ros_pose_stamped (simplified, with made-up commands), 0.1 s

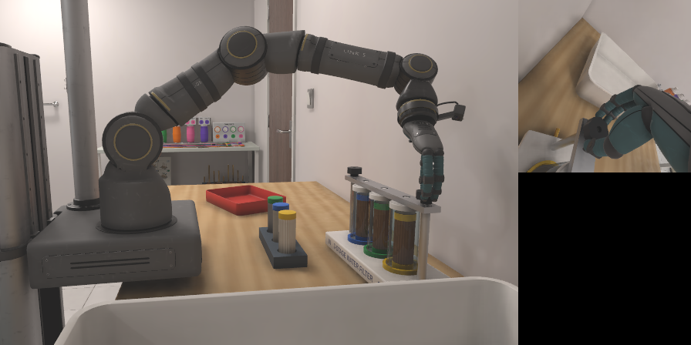R 534 -209 189, 0 0 -100, -37 -93 0, 31, tips 13 14 105, 20 58 106, 6 58 106. Base. Camera 144 -812 328, 18 97 -16, 98 -19 0
pose: {position: {x: 0.5344, y: -0.2089, z: 0.1889}, orientation: {x: -0.982, y: 0.190, z: 0.001, w: 0.000}}
gripper: {position: 0.0308}
thumb: {thumb_x: 0.0131, thumb_y: 0.0144, thumb_z: 0.1049}
index: {index_x: 0.0200, index_y: 0.0580, index_z: 0.1059}
middle: {middle_x: 0.0055, middle_y: 0.0577, middle_z: 0.1057}
base: {forward: 0.0000, left: 0.0000, turn_left: 0.000}

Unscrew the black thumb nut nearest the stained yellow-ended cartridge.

pose: {position: {x: 0.5356, y: -0.2085, z: 0.1885}, orientation: {x: -1.000, y: -0.018, z: 0.001, w: 0.000}}
gripper: {position: 0.0147}
thumb: {thumb_x: 0.0131, thumb_y: 0.0235, thumb_z: 0.1039}
index: {index_x: 0.0200, index_y: 0.0560, index_z: 0.1049}
middle: {middle_x: 0.0055, middle_y: 0.0547, middle_z: 0.1047}
base: {forward: -0.0001, left: 0.0001, turn_left: 0.000}
